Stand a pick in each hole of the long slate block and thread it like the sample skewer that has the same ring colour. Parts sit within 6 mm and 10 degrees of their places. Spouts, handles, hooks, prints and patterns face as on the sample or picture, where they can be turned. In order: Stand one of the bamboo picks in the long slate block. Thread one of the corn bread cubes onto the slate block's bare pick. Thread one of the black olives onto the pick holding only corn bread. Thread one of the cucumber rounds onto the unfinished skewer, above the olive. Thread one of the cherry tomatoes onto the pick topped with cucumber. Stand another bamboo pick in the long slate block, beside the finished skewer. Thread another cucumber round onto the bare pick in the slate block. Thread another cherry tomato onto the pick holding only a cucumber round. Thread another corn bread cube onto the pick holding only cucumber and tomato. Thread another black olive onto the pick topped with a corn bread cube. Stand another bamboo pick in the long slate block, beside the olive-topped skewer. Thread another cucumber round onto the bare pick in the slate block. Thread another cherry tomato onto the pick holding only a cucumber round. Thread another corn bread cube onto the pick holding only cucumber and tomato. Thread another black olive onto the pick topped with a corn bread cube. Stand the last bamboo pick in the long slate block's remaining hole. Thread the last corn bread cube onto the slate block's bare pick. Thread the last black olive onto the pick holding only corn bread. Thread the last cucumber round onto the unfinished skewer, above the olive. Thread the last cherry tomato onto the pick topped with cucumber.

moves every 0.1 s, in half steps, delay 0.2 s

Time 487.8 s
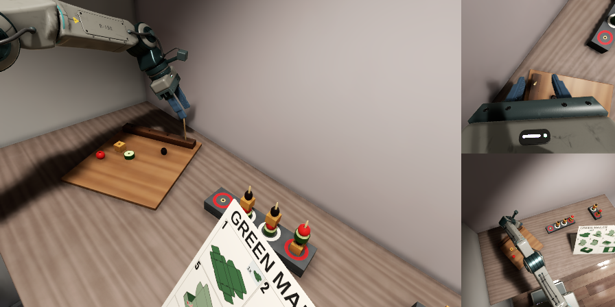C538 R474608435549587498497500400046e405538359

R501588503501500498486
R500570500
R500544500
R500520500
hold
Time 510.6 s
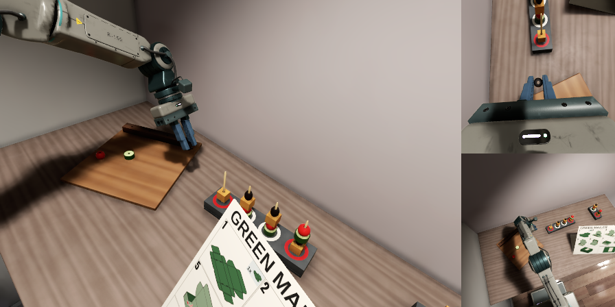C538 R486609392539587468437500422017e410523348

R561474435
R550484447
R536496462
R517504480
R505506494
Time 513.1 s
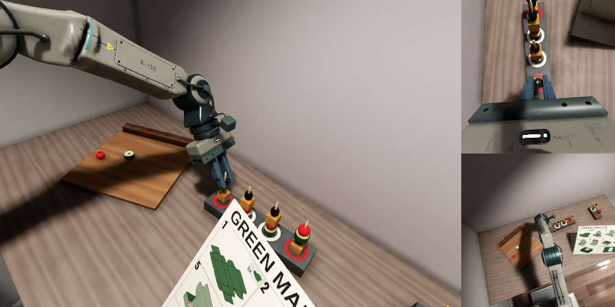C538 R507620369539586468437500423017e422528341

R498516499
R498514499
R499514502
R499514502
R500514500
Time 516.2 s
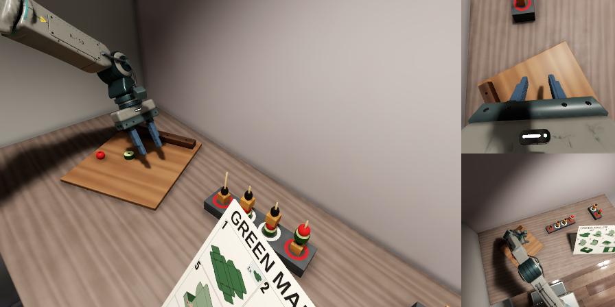C538 R449620405539587469437501422043e390522358

R439516534
R457518525499500502500
R479518514
R494514503
hold
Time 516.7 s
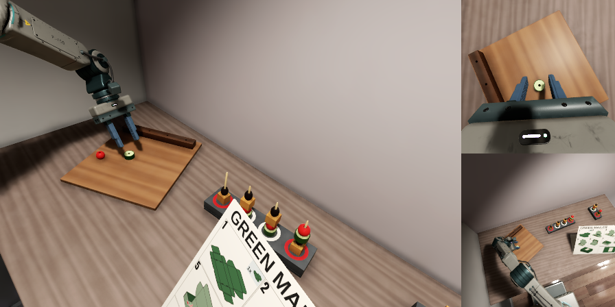C538 R433625415539587468437500422043e384527363

hold
hold
R500518500
R500536500
R502546501
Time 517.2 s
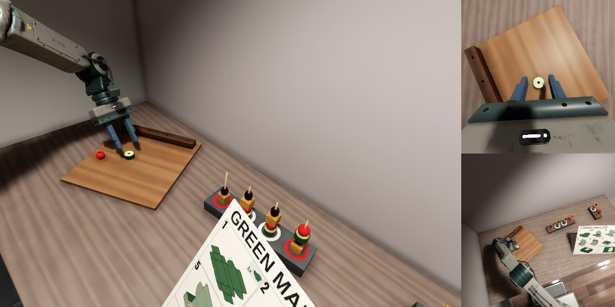C538 R432627415539587469437500422043e384528364

R502542501
R501532498
R500520500
hold
hold
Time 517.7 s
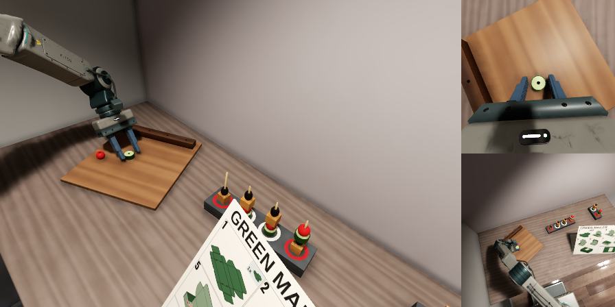C538 R433637415539587468437500422043e384534366

R500500500500500500481
hold
hold
hold
hold
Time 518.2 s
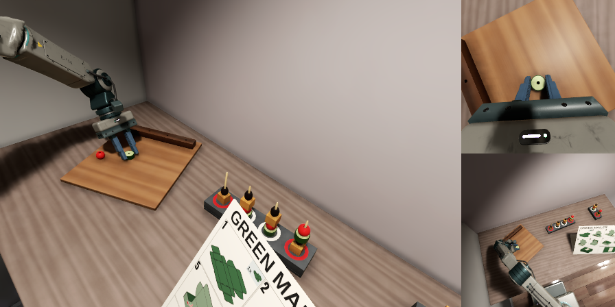C538 R433637415539587468437500422028e384534367

hold
R504476497
R511454492
R534442479
R559444465
R578448455
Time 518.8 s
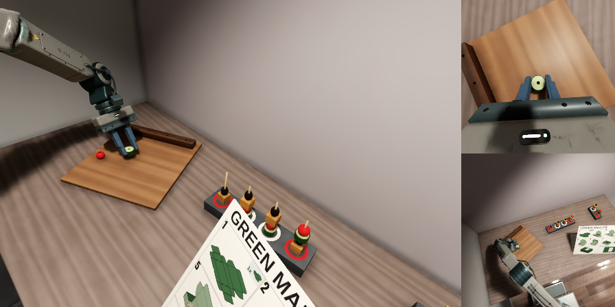C538 R437628412539587469437500422028e386529363

R581452452
R584456452
R587458451
R588460449
R586462448
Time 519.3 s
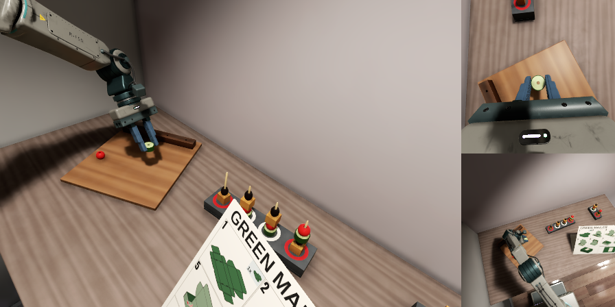C538 R458616400538587468437500422028e395520354

R587464451
R587466451
R588468449
R588468449501500498500
R587472451
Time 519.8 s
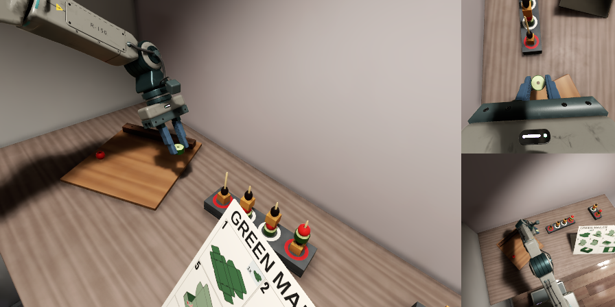C538 R484606385538587468437500422028e406516345

R581478454
R565490462
R548498473
R525504486
R509506496
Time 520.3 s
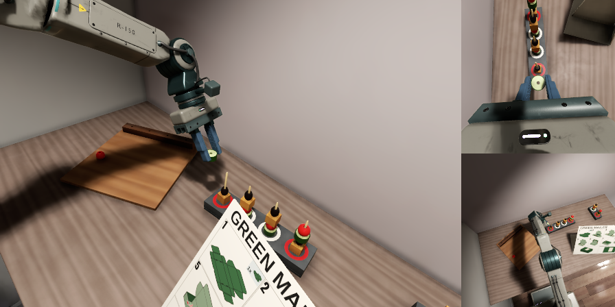C538 R501603374539587469437500422028e416518339

R500504500
hold
hold
hold
R512502490
R524504481
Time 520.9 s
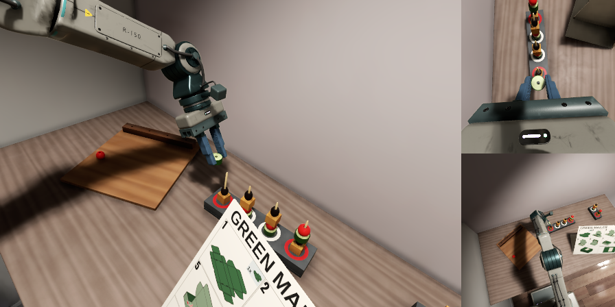C538 R501603374539587469437500422028e416519339

R531506476
R529508479
R521510486
R510512494
R502516496
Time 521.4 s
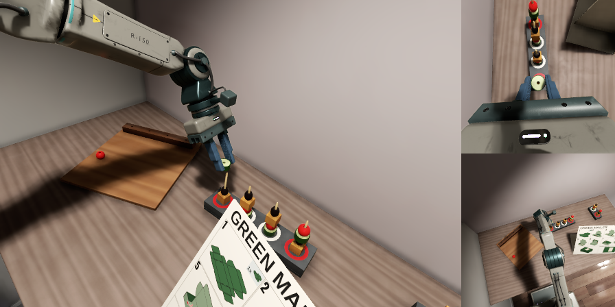C538 R508605369539587469437500423028e420521337

R499520497
R500526500
R499534502
R496540503
R496540503
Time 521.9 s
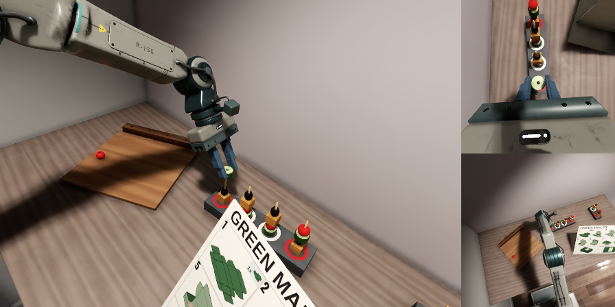C538 R508611369539587469437500422028e421524338

R497540501
R496540500
R497534501
R499524502
R499514502
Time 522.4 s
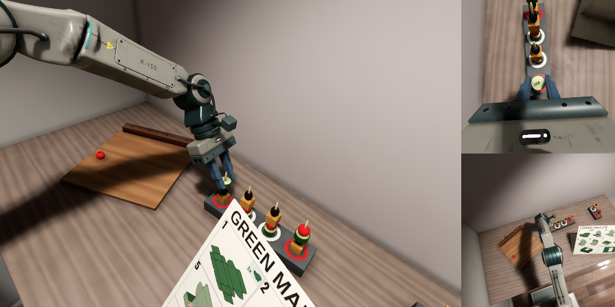C538 R507620369539587469437500423028e422527340

R498508499
hold
hold
R500506500499500502515
R500504500
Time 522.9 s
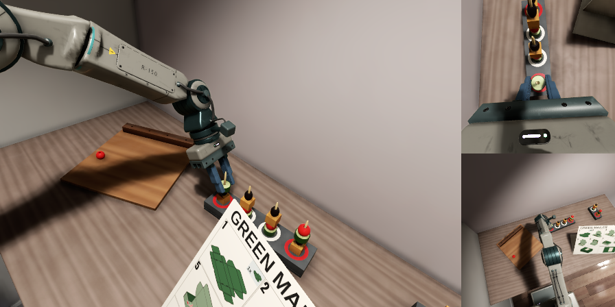C538 R507621369539586469437501422028e422528341

hold
R499496502
R497492501
R496490503
R477482513
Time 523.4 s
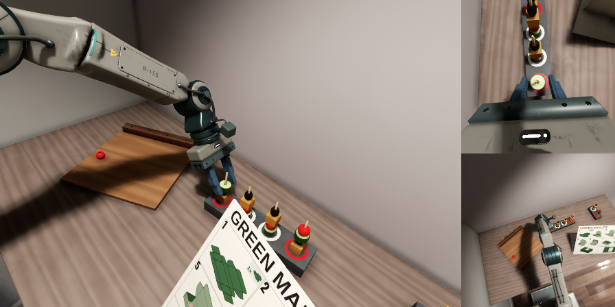C538 R507621369539587468437500422043e422528341

R452472527
R426474538
R409484540
R402494541e440470525
R401496543
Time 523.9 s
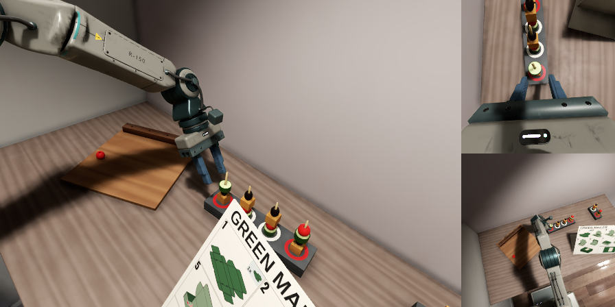C538 R495616376539587469437500422043e413521343

R401500543
R401502543
R399504542
R399504542
R400506540
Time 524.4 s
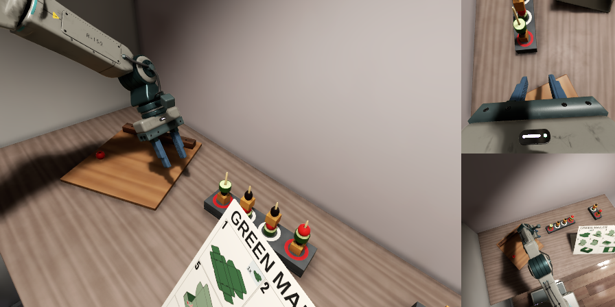C538 R466616389539587469437500422043e398515349

R402508541
R402508541
R400510540
R400512540
R402514541
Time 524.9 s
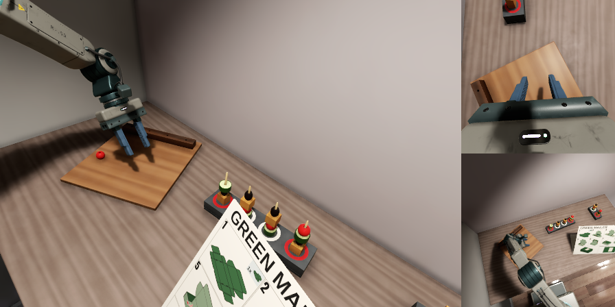C538 R442617399539587469437500422043e385514354

R405516538
R411520537
R431522529
R451522520
R477518510
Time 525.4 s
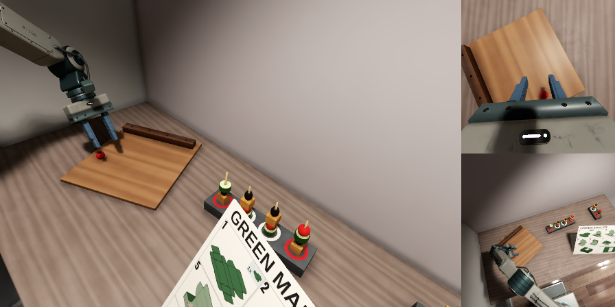C538 R416622410539587469437500422043e374519360

R495512502
R501508498
hold
R500500500
hold
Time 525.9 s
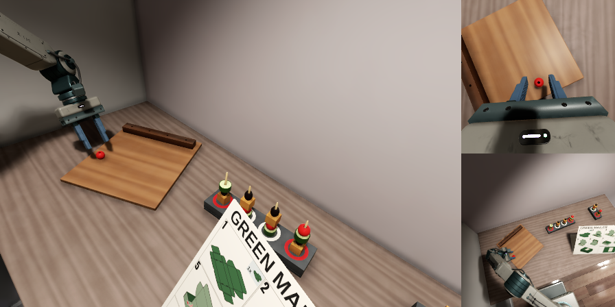C538 R412625412539587468437500422043e373521362

R500502500
R500518500
R500534500
R502542501
R502542501
R500532500
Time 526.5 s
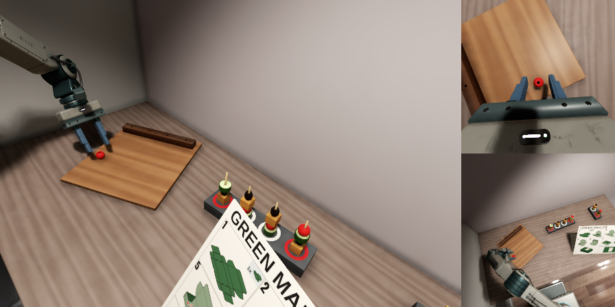C538 R412630412539587468437500422043e373524364

R500520500
R499508502
R500502500
hold
R500500500500500500477
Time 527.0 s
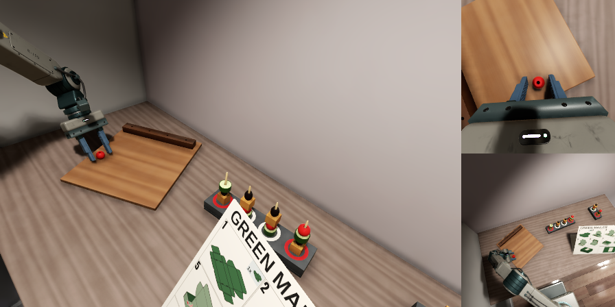C538 R412637412539587468437500422043e373527366

hold
hold
hold
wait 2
R505476496
R515452492
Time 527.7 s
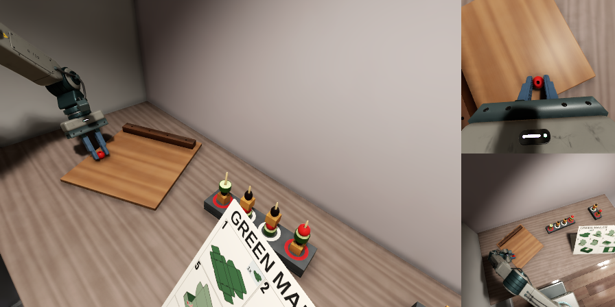C538 R412637412539587468437500422023e373527366

R543442482
R572448470
R589452463
R596456460
R597460461e537476472
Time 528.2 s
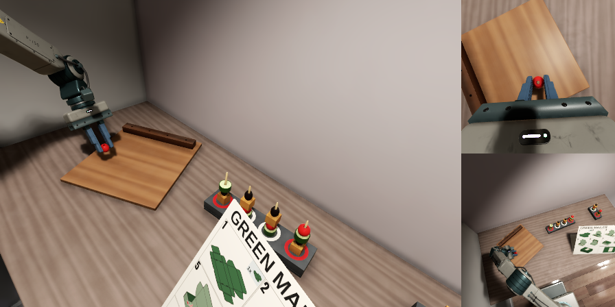C538 R423625407539587469437500422023e380518359

R597464461e536480474
R598464459
R598466459
R600468460
R600470460
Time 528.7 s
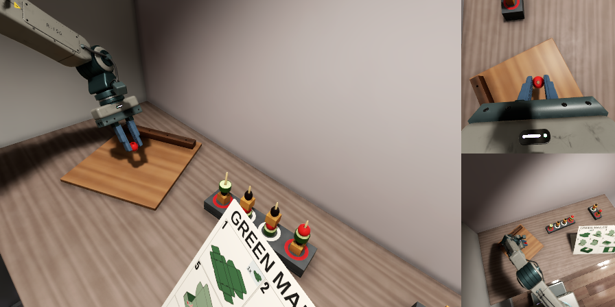C538 R449614396539587468437500422023e391513351

R600470460
R598470459
R598472459
R600476460
R598478459
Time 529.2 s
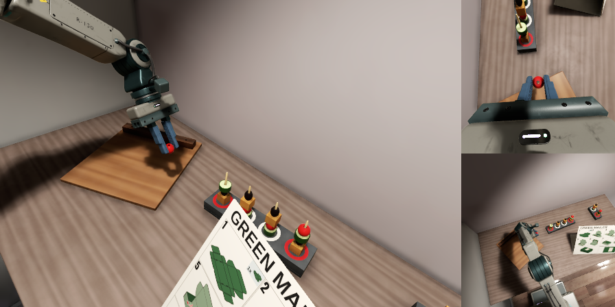C538 R476606385539587468437500422023e404513344

R592482462
R575490469
R554500479
R529504488
R508506497
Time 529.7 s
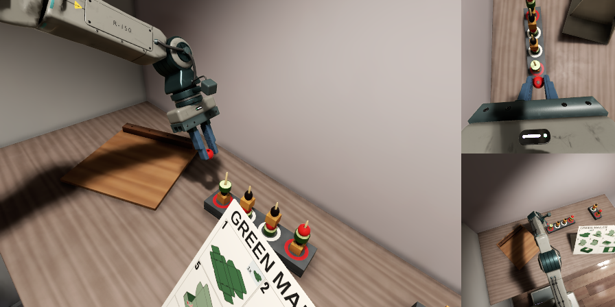C538 R500602375538587468437500423023e415518340

R500504500
hold
hold
hold
R511500492
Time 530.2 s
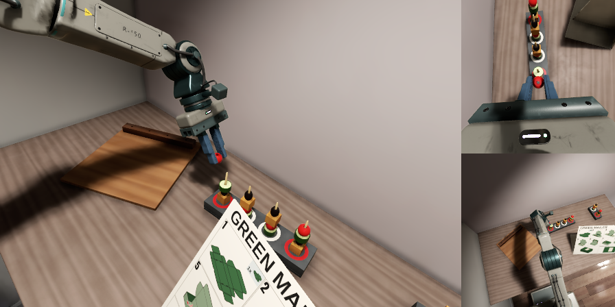C538 R502603374539587468437500422023e416519340

R523502483
R530506477
R526508480
R518510487
R508512493
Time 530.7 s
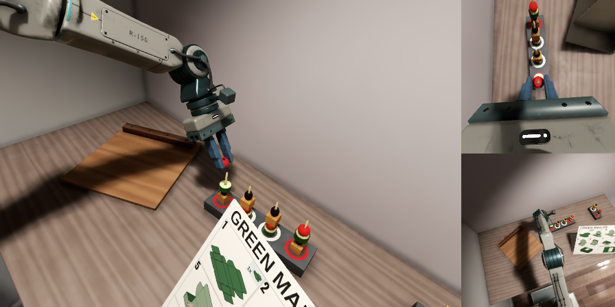C538 R508604369539587468437500423023e419521338

R503516499
R500520500
R497528501
R497534501
R496540503
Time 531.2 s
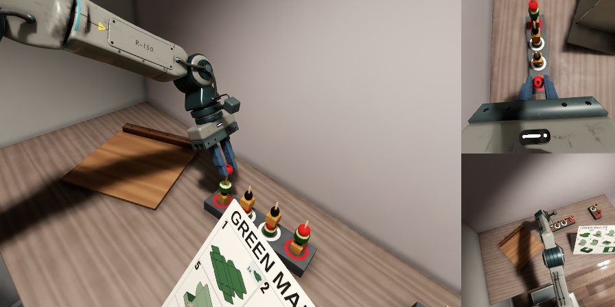C538 R508610369539587468437500422023e420523338

R496540503
R495532502
R497524501
R500514500
hold
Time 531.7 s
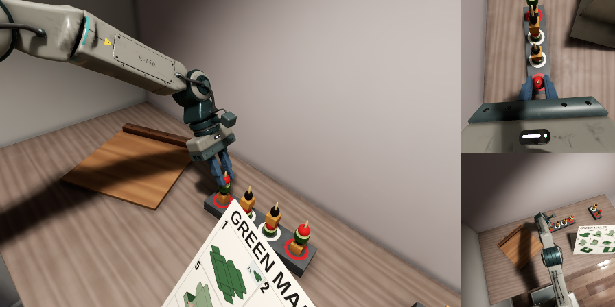C538 R507617370539587468437500422023e421526340

hold
R499504497500500500525
hold
R500500500
R500494500
R500492500
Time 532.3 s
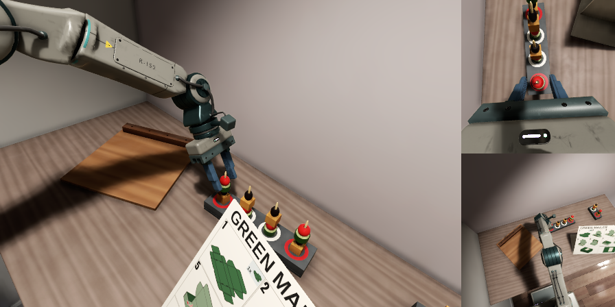C538 R507618369539586468437500422048e421526340

R500488500
R500470500
R496450498
R485432490
R470426480
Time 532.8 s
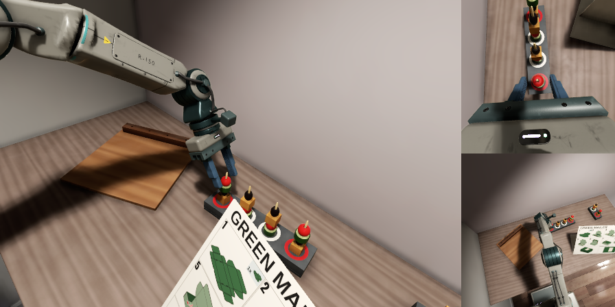C538 R507612369539586468437500422048e420523339

R456428472
R448434466
R446442465
R448454466
R456472472
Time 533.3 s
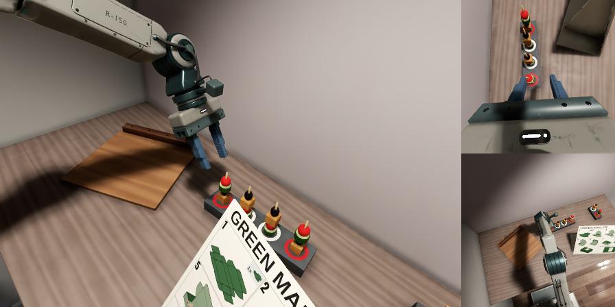C538 R495592362539586469437501422048e409505331

R466488478
R483496489
R495500497
hold
hold
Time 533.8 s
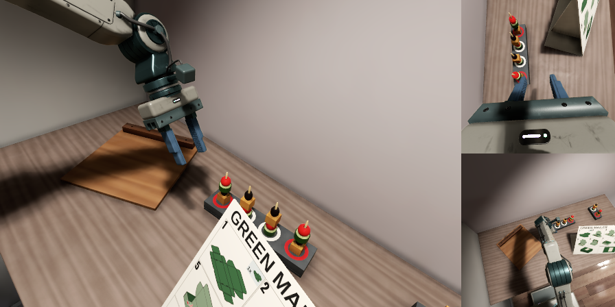C538 R488588357539586469437500422048e403498326

hold
hold
hold
hold
hold
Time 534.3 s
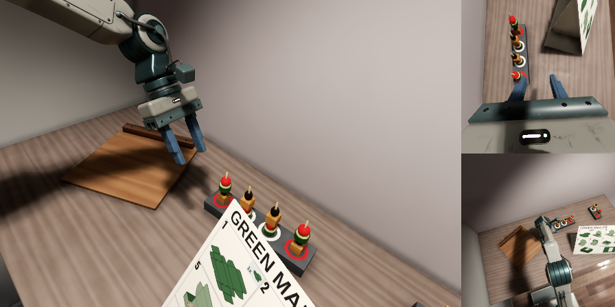C538 R488588358539586468437500422048e403498326

hold
hold
hold
hold
hold
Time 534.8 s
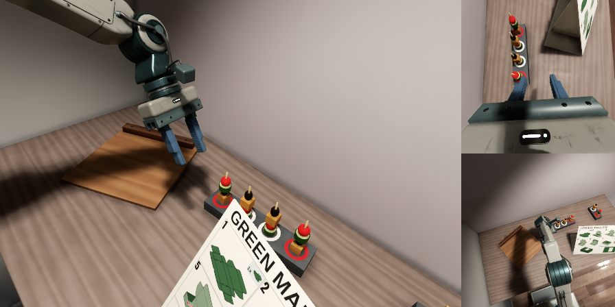C538 R488588358539586468437500422048e403498326

done
